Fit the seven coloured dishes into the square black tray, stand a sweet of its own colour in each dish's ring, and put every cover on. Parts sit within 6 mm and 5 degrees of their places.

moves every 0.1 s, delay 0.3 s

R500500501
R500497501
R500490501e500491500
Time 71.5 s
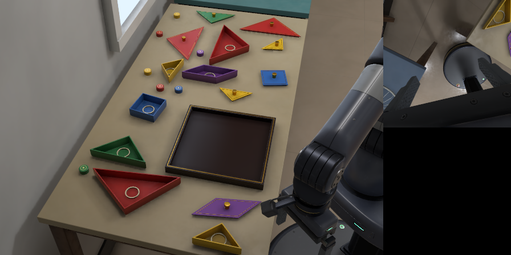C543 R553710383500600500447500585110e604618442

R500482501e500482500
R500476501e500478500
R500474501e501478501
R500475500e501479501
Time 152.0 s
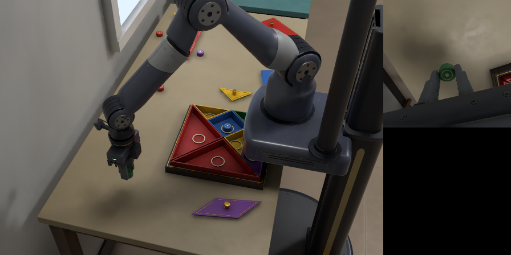C543 R452750464499600500532500595029e505627487

R549499473
R549499474
R548499475
R548500474
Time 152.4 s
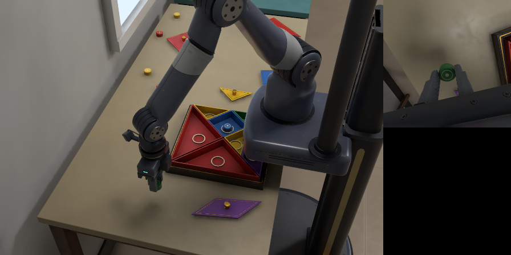C543 R473750453499600501533500594029e515621480

R548500474499501500500
R549500474
R548500474
R546501475
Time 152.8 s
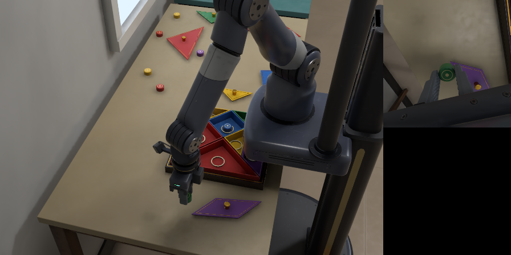C543 R494749442499600501533500594029e526618472

R539505479
R530508484
R517506492
R505502498
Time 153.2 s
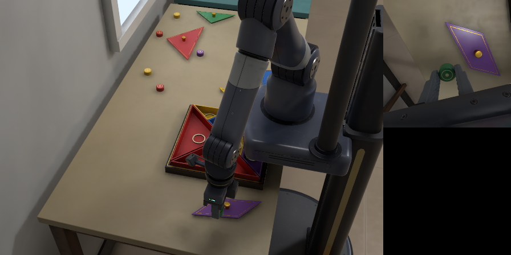C543 R515750431499600500534500594029e537616465

hold
hold
hold
hold
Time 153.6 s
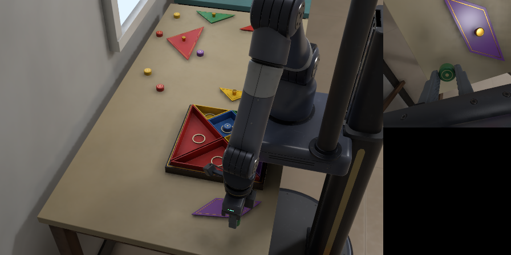C543 R524752426499600500534500594029e541618461

hold
R500500501
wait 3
B500498500
B500491500
B500482500
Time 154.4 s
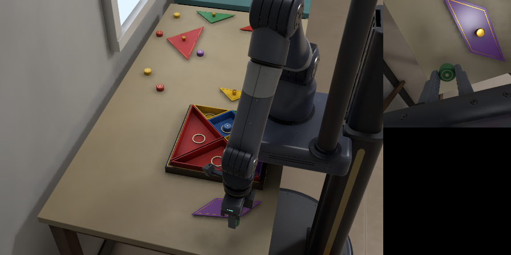C543 R524753426499600500534500594029e541618461

B500472500
B500463500
B499456500
B499449500
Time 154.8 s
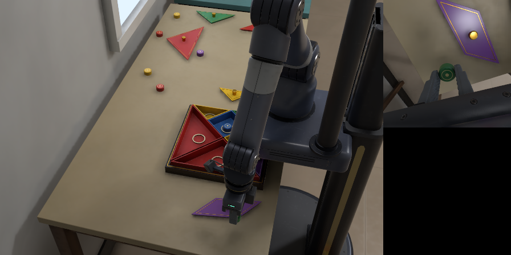C543 R525753431500600500534500594029e542618464

B500443500
B500438500
B500433500
B499432501
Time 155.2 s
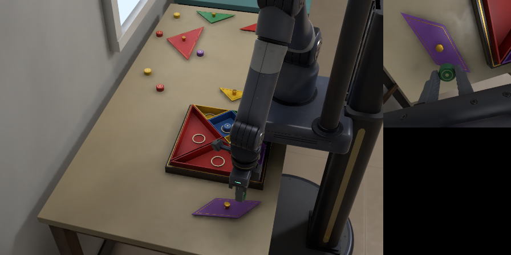C543 R530753451499600500534500594029e547618482

B499432501
B499431500
B500433500
B500435500
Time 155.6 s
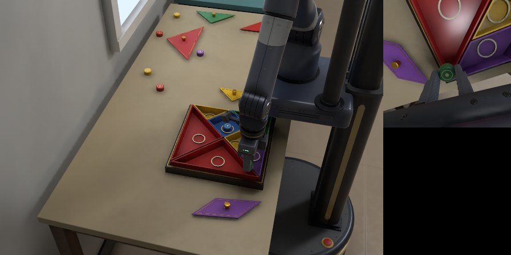C543 R538753479500600500534500594029e554618509

B500440500
B499446500
B499453500
B500460500
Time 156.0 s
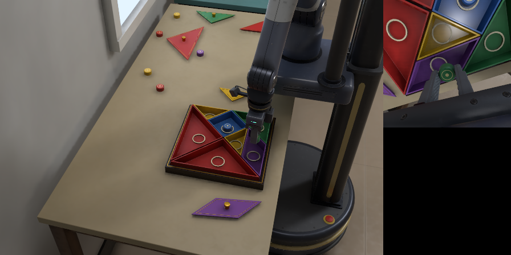C543 R546753506499600500534500594029e562618537

B500469500
B500478500
B500488500
hold
